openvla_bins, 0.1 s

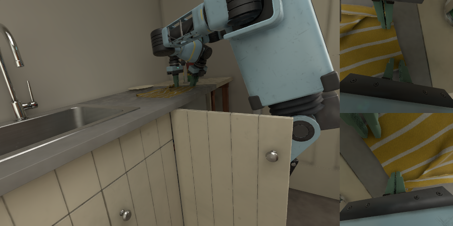R 45 -182 1146, 12 96 27, -65 28 -71, 2. L 143 -179 1092, -20 75 63, 80 -25 55, 15. Base. Camera 1064, -12 -96 -26

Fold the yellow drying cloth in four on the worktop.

128 128 128 128 128 128 4 128 128 128 128 128 128 35 128 128 128
